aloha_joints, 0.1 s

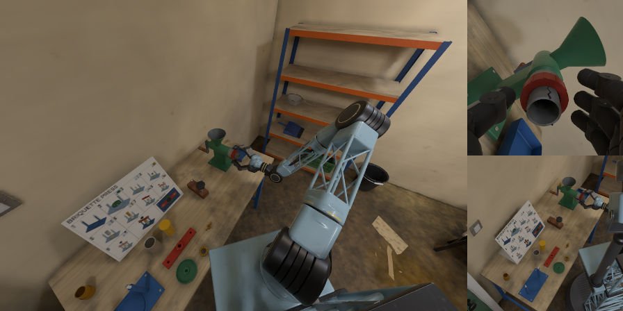R joints 54 62 30 126 -79 -64 24, 687 -12 971, 73 69 0, 36 -39 85, 74, tips 0 -50 176, 30 48 178, 0 48 178, -30 48 178. Torso joints 542. Camera 18 183 1694, 67 -17 -72, -25 -97 0
[0.940, 1.079, 0.532, 2.194, -1.377, -1.126, 0.412, 0.49, 0.000, -0.050, 0.176, 0.030, 0.048, 0.178, 0.000, 0.048, 0.178, -0.030, 0.048, 0.178, 0.542]

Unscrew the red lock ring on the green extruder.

[0.935, 1.081, 0.535, 2.193, -1.367, -1.123, 0.407, 0.48, 0.000, -0.049, 0.176, 0.030, 0.047, 0.178, 0.000, 0.047, 0.178, -0.030, 0.047, 0.178, 0.542]
